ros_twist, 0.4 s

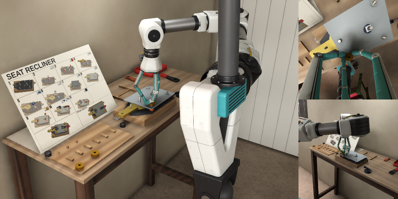R 426 -253 67, 0 -1 -100, -82 -57 0, 22, tips 0 -16 197, 17 10 199, -8 -14 192. Base. Camera -307 790 708, 52 -73 -44, -81 -58 1

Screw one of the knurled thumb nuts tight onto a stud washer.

twist: {linear: {x: -0.001, y: 0.001, z: 0.001}, angular: {x: 0.00, y: 0.00, z: 0.00}}
gripper: {position: 0.035}
thumb: {thumb_x: 0.000, thumb_y: -0.032, thumb_z: 0.007}
index: {index_x: 0.021, index_y: 0.010, index_z: 0.000}
middle: {middle_x: -0.039, middle_y: 0.049, middle_z: 0.013}
cmd_vel: {linear: {x: 0.000, y: 0.000}, angular: {z: 0.000}}
